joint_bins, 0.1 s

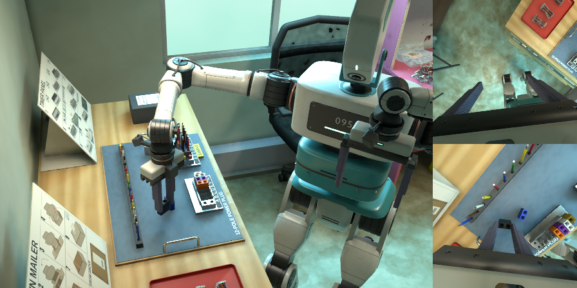R joints 106 71 -109 101 -86 86 -53, 440 -405 85, 1 -1 -100, -99 15 -1, 37. L joints 135 35 -98 106 -50 97 -109, 350 130 314, 0 0 -100, 0 -100 0, 128. Torso joints 312. Base. Camera 1253 233 1035, -71 -40 -58, -51 86 2

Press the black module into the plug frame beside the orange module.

132 140 132 149 127 135 162 55 128 128 128 128 128 128 128 255 128 128 128 128
